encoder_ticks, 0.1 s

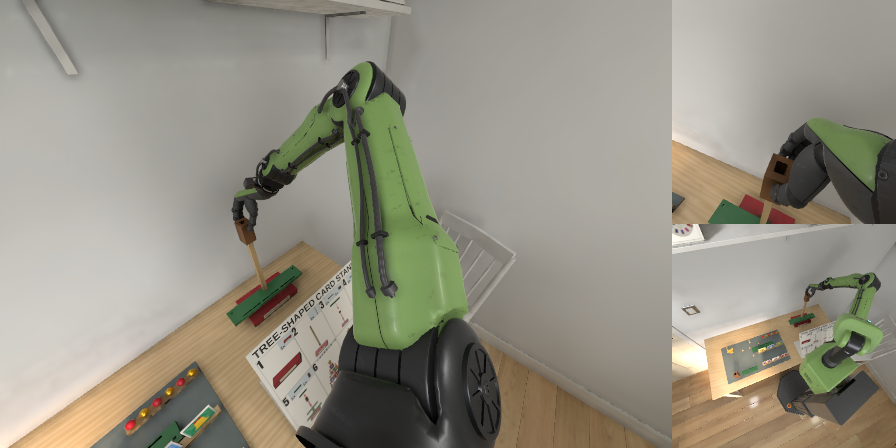R joints -41 131 88 15 153, 585 -392 387, 6 35 -93, 98 -18 -1, 31, tips 14 23 124, 24 68 125, 6 69 125, -10 43 56. Torso joints 818. Base. Head -60 39. Camera 93 -75 805, 39 -68 -63, -87 -50 0
1583,3539,3049,2223,3788,31,14,23,124,24,68,125,6,69,125,-10,43,56,818,0,0,2048,1362,2489

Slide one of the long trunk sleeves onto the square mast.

1579,3539,3054,2208,3795,16,17,43,119,22,57,123,6,60,122,-10,43,56,818,0,0,2048,1363,2489
